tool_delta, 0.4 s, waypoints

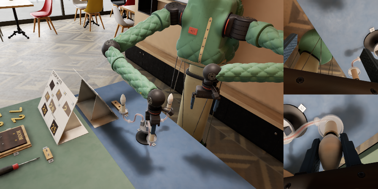R 99 795 867, -1 100 3, 8 3 -100, 33. L 362 675 920, 0 100 0, -99 0 11, 110. Base. Camera 1028, 3 55 83, 100 -5 0

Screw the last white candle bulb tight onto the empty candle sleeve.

R501501500499500596494 L500500500500500500500 B500500500
